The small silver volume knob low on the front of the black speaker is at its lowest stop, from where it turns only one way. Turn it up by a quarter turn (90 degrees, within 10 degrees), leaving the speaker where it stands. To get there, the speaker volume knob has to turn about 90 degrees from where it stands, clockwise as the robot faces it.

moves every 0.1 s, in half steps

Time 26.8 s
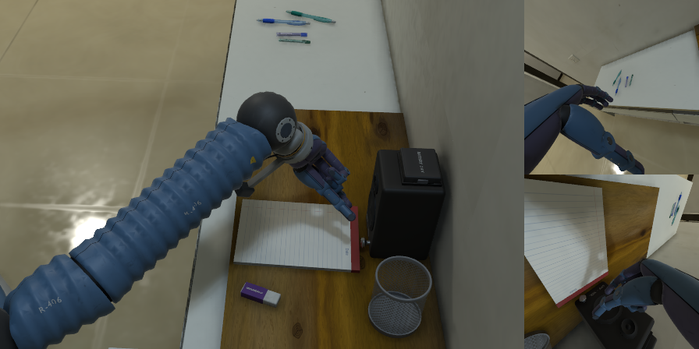C543 R538693435568566467503542591019t516516645i515563642m506536580r492532569e416666350 L453658568500600500426500432116t515527639i523389642m506389642r489388637e324659555

Rt499502500i500501500m500499501r500500501
Rt499502500
Rm500499501
Rm500498501
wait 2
Re492512515
Re480526534
R498496500e473536548
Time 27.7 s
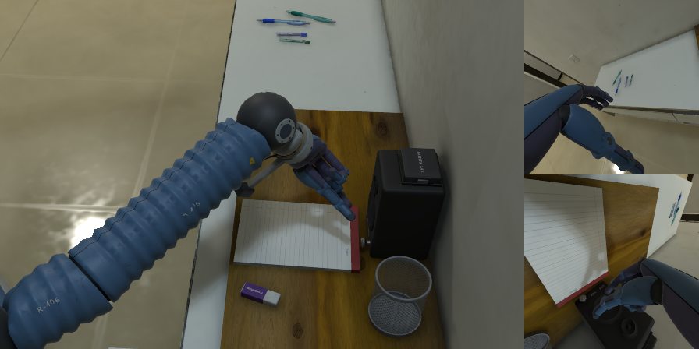C543 R538693435568566467503542591018t516517645i515564642m506535580r492532571e414669353 L453658568500600500426500432116t515527639i523389642m506389642r489388637e324659555

Re471536553
Re470536555
Re479526544
hold
hold
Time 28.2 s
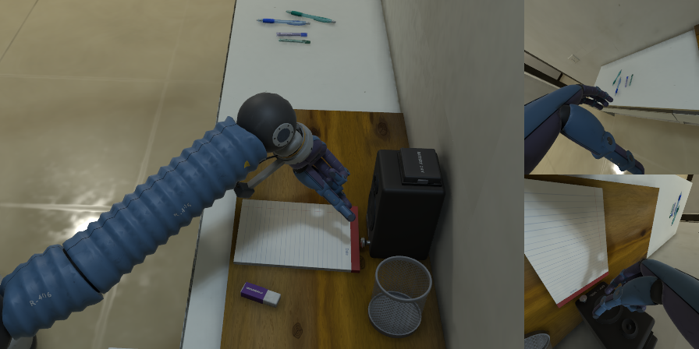C543 R538693435568566467503542591018t516517645i515564642m506535580r492532571e408676364 L453659568500600500426500432116t515527639i523389642m506389642r489388637e324659555

hold
hold
R507508495
R517520488500498500500
R524530482
